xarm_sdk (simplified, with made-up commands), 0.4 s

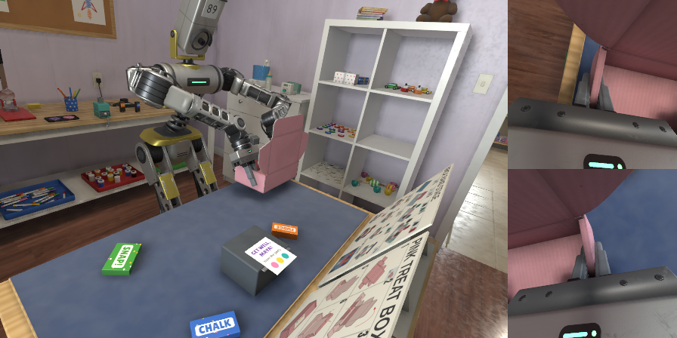R 528 -85 74, 58 0 -82, 0 -100 1, 9. L 528 125 74, 57 0 -82, 0 -100 0, 9. Base. Camera 1021 -754 494, -55 73 -41, 76 64 11
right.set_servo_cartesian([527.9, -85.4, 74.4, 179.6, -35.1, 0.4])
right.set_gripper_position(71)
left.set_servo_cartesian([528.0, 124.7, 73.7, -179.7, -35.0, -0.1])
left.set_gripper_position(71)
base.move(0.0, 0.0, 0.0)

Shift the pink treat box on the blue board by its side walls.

right.set_servo_cartesian([536.7, -107.4, 77.5, 179.7, -35.2, 0.1])
right.set_gripper_position(55)
left.set_servo_cartesian([538.4, 102.7, 76.5, -179.9, -35.1, -0.3])
left.set_gripper_position(58)
